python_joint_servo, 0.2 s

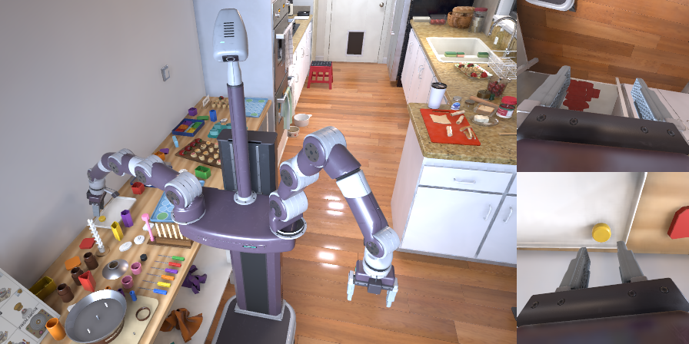R joints 109 78 5 45 13 40 -43, -103 -770 68, 7 -26 -96, 97 26 0, 43. L joints 49 18 5 113 0 44 -49, 295 456 294, 0 0 -100, 0 100 0, 94. Torso joints 782. Base. Camera 927 330 1154, -79 -22 -58, -23 97 -5
right.servo_j([1.898, 1.364, 0.085, 0.778, 0.230, 0.702, -0.753])
right.gripper.move(0.043)
left.servo_j([0.851, 0.321, 0.087, 1.967, 0.000, 0.768, -0.851])
left.gripper.move(0.094)
torso.move(0.782)
base.move(0.000, 0.000, 0.000)

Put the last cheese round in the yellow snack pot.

right.servo_j([1.899, 1.423, 0.081, 0.738, 0.228, 0.687, -0.755])
left.servo_j([0.851, 0.320, 0.087, 1.968, 0.000, 0.768, -0.850])
